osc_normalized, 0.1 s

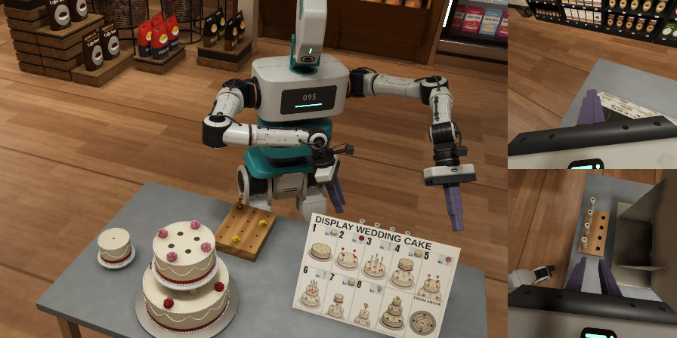R 466 11 1000, 23 34 -91, 83 -56 -1, 30. L 761 204 1132, 70 -6 -71, -6 -100 3, 0. Base. Camera 1504 -615 1979, -77 24 -59, 27 96 4

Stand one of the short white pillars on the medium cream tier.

[0.023, 0.124, -0.065, 0.004, 0.000, -0.017, 0.53, 0.000, 0.000, 0.000, 0.000, 0.000, 0.000, 1.00, 0.000, 0.000, 0.000]
